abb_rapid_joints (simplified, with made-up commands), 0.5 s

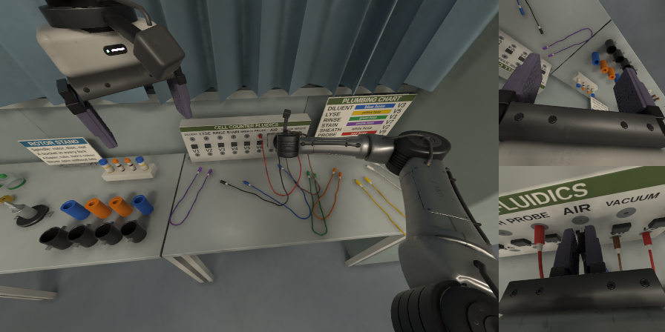R joints 87 73 -98 108 24 -68 -91, 582 -508 160, 71 -50 -49, -57 -82 0, 12. L joints 137 -1 -106 64 139 -98 62, 471 -76 477, 0 0 -100, 0 100 0, 94. Torso joints 258. Base. Camera 220 -51 606, 51 -44 -74, -65 -76 0
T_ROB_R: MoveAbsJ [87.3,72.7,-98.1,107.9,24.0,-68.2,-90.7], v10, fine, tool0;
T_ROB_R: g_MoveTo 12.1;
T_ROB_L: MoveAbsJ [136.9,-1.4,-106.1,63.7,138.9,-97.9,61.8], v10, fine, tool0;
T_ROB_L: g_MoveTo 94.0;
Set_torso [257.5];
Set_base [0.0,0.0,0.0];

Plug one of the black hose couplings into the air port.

T_ROB_R: MoveAbsJ [87.3,72.1,-97.9,105.7,24.5,-66.9,-91.6], v30, fine, tool0;
T_ROB_R: g_MoveTo 0.3;
